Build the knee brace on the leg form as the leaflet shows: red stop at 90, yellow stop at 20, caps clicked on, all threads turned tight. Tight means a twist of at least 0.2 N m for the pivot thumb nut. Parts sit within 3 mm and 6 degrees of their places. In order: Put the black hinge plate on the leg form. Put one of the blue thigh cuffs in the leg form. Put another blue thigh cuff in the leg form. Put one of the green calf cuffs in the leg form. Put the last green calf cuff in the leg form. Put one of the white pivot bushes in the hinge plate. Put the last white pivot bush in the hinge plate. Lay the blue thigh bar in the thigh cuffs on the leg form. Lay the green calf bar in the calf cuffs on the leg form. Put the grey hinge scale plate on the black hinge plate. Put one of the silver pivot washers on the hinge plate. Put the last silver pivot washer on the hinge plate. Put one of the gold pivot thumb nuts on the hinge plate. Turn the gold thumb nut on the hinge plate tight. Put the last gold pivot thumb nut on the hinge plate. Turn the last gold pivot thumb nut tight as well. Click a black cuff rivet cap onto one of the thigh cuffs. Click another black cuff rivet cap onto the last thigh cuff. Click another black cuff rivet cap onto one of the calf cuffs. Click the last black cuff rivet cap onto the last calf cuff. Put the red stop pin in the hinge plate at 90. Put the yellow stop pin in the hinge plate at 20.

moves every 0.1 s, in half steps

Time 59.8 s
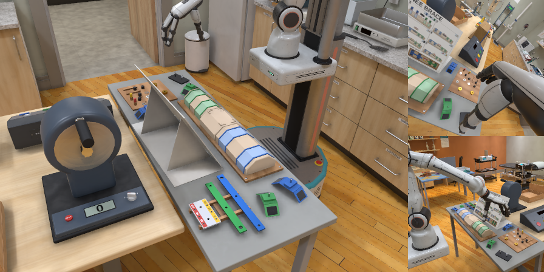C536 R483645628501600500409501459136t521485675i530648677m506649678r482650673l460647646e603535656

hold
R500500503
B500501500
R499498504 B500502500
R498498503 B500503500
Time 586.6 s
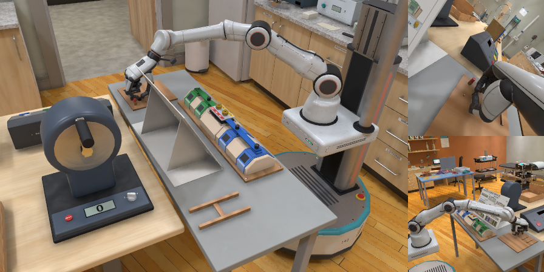C536 R431705598493600494416491447000t524550655i526580657m509562602r486557591l470556581e561628604

Rt501504498i501496498m500500495r500500496l501501497
Rm500500496r500500496l500501497
Rm500500496r500501496l500501497
R503492500m500501496r500501497l500501497
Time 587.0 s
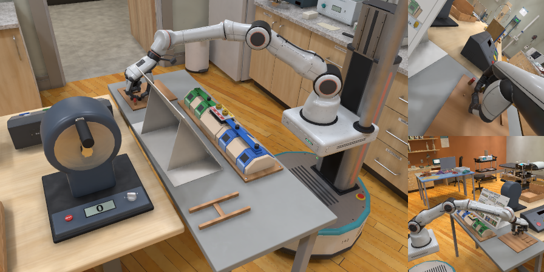C536 R431705598493600494416491447000t525550655i526580657m509562596r486557586l470557577e561628604

R503486500
R501478498r499502498
R501478498
R503484500
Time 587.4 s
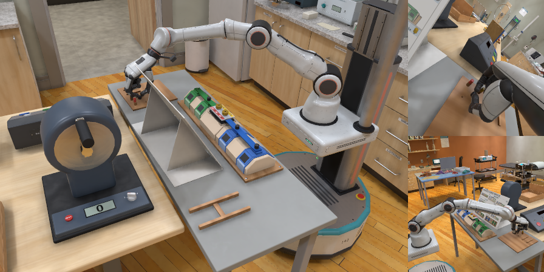C536 R431702598493600494416491447000t525551654i526580657m509563593r486559583l469558575e562628604

R503492500
hold
hold
hold
R516482499
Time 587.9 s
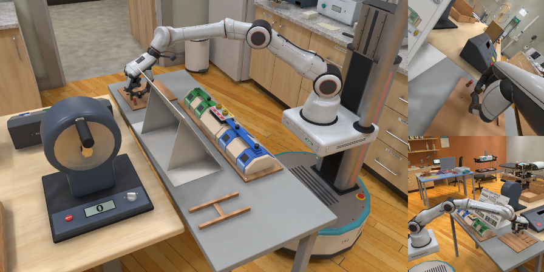C536 R431701598493600494416491447000t525551654i526580657m509563593r485559583l469558575e562628604

R532468496
R555460495t499504499m500500499
R575466492r500501499
R591464489
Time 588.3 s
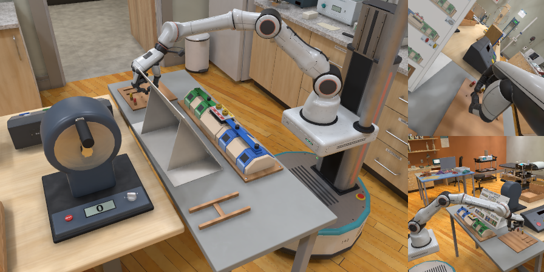C536 R442694597492599494416490447000t524551655i526580657m509563592r486560583l469558575e572613602

R601466489t500504498i500496498m500501499r500501498l500500499
R607466491t501506497i501495498m500501498r500501498l500501498
R607468491i501494497m500501498r500501498
R600468491498498499500t501507497i501493497m500500498r500501498
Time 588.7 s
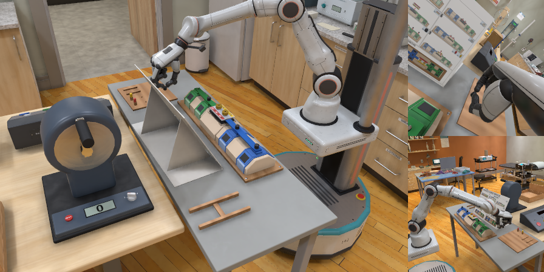C536 R464687595491599494416489448000t524551655i526580657m509564590r486561581l469559573e591596599

R595472492t501508496l501500499
R587474491m500500499
R577476492
R569480493498500496500i502492496
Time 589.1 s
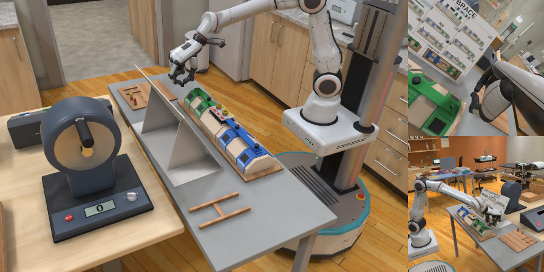C536 R481682593490599493416488447000t524551654i526580657m509564589r486561580l469559573e609588595

R563484494
R553488494
R545492495
R535498496
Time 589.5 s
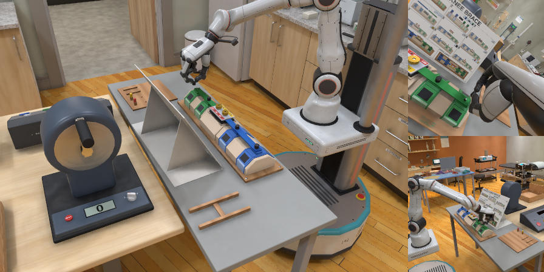C536 R495679592490599492416488448000t525551654i526580657m509564589r486561580l469559572e620584593

R525504496
R514508498
R504508501t500506497i501493496
Rt500503498i500495497
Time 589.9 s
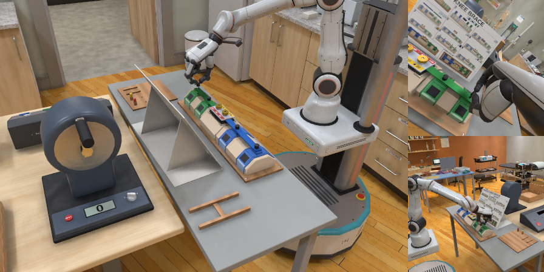C536 R498681591491599492416488448000t525551654i526580657m509564589r486561580l469559572e622584592

Rt500503499i500496498m500500501l500500501
Rm500500502r500499501
Rm500499503r500499502l501499502
hold
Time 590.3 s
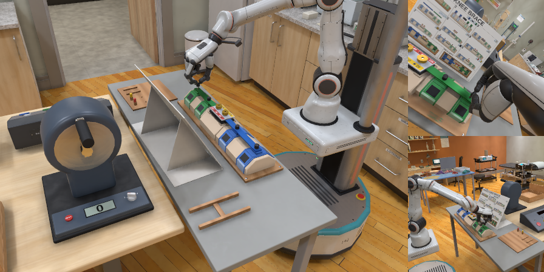C536 R498681591492599492416489448000t525551655i526580657m509564590r486560581l469559573e622584592

hold
hold
hold
hold
R502500501
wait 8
R500502497
R500506497501500498500
